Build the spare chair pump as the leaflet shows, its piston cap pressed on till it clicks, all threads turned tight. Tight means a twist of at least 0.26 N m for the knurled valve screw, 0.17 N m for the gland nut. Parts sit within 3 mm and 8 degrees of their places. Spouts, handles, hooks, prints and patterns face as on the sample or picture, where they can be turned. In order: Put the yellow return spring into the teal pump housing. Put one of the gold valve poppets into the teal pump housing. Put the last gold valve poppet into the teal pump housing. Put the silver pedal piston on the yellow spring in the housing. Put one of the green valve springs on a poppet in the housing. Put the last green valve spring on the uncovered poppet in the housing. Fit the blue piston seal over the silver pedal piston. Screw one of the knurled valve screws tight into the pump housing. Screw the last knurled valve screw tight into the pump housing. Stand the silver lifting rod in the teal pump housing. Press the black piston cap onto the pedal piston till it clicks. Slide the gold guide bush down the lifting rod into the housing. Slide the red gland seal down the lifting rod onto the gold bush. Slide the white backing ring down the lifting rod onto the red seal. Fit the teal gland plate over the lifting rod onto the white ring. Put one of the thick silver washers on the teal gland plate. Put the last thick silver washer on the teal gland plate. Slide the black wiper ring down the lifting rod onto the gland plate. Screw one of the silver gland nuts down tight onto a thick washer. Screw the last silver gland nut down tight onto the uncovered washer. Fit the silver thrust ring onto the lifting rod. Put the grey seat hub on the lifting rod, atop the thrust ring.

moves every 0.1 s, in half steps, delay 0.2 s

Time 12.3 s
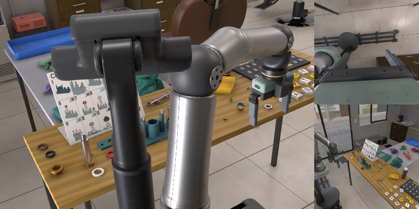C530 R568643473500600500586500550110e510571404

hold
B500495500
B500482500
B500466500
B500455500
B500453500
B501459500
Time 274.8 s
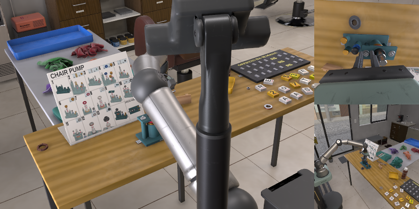C530 R489685559500600500421500438020e484611470

R500500500500426500500
R499502499499404501500
R501500499499396501500
R501500501500396500500
R500500500500396500500
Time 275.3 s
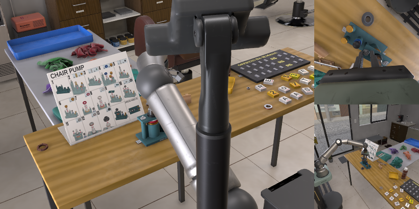C530 R489684559500600500473500404020e488609470

R499500499500394500500e517490502
R500500500500394500500
R500500500500396500500
R501498501500396500500
R500500500499394501500
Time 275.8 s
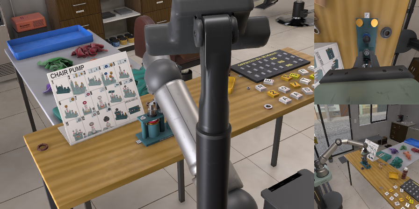C530 R489684559500600500567500426020e494605471

R499502499499394501500
R500500500500396500500
R500498500500396500500
R500500500500394500500
R500500500500394500500
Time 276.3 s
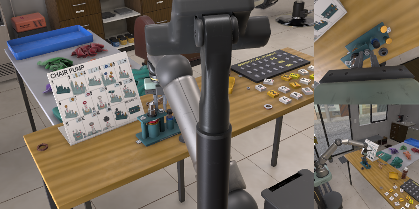C530 R489684559500600500599500517020e501603472

R500500500500394500500e517498505
R500500500500396500500
R500500500500396500500
R500500500500396500500
R500500500499394501500
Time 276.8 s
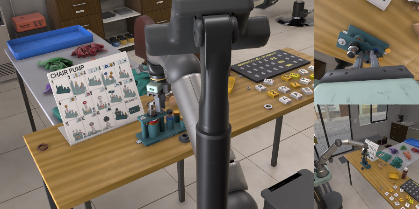C530 R489684559500600500539500592020e507602473

R500500500499394501500
R501500501500394500500
R500500500500394500500
R499500499500398500500
R500500500500418500500
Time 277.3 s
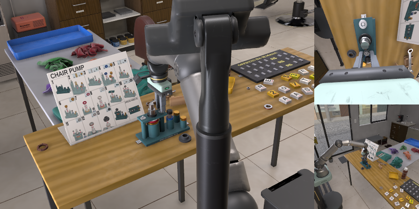C530 R489684559500600500442500582020e514602475

R500502500500442500500
R500508500500468500500
R500514500
hold
hold
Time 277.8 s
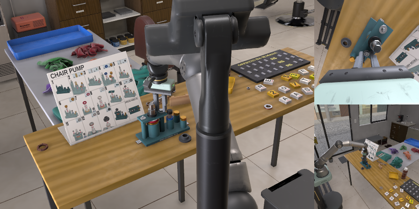C530 R489685559501600500407501537020e518602477

hold
R500500500499500501480
hold
hold
hold
R500500500501514501500
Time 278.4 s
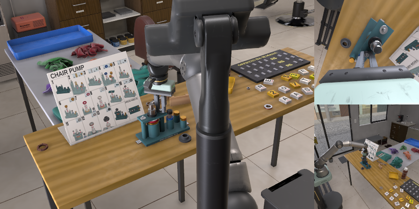C530 R489686559500600499407500537013e518603477

R500500500503536500500
R500500500500562500500
R500500500500588500500
R500500500500602500500e469498492
R500500500500608500500
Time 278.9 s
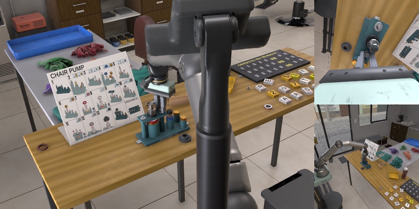C530 R489686559500600500421500561013e517602476

R500500500499608499500
R501500499499608499500
R501500499499608499500
R501500499499608499500
R501500499499608499500
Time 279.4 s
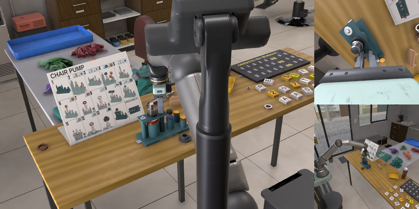C530 R489686559499600500509500600013e510602474

R500500497499608499500
R500500497499608499500
R500500497499608499500
R500500497499608499500
R498500496499608501500
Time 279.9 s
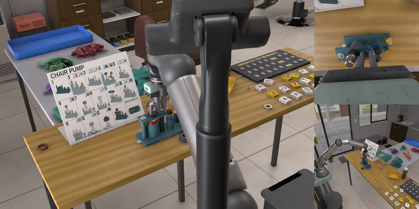C530 R489686559500600500590500543013e503603473

R498500496499596501500
R498500496500574500500e476508496
R498500496500552500500
R498500496500532500500
R497500497499520501500
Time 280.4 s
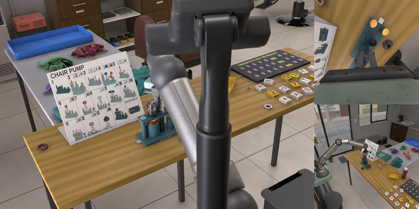C530 R489686559500600500589500455013e497605472

R497500497497512500500
hold
R497500497500502500500
hold
hold
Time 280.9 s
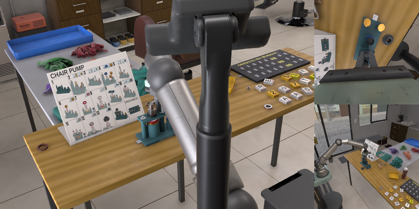C530 R489686559500600500580500440013e496605471

R497500497499528501500
R497500497499554501500
R497500497499546501500
R497500497499528501500
R497500497500516500500
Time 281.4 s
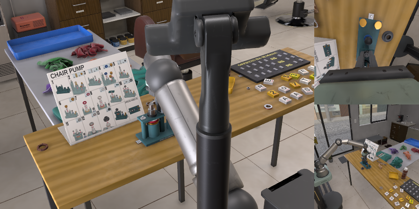C530 R489686559500600500566500425013e494606471

R497500497500510500500
hold
hold
R497500497499510501500
R497500497499518501500
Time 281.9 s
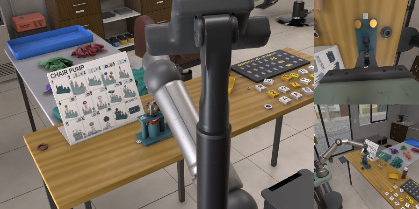C530 R490686559500600500555500416013e493606471

R497500497499520501500
R497500497499520501500
hold
hold
R497500497500504500510
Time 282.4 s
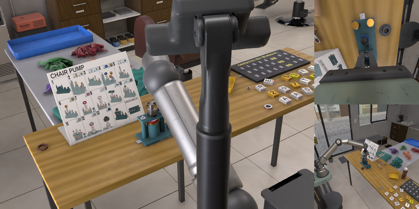C530 R490686559500600500544500410013e493606471

R497500497500504500507
hold
hold
R500500500
R500492500
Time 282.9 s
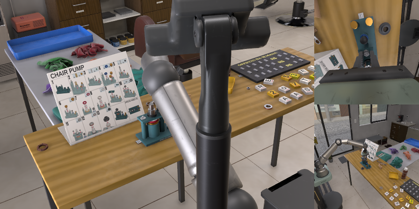C530 R489686559500600500542500409020e492606471

R500482500500500500505
R501468501
R503458503500498500506
R504464504
R504476504500498500500
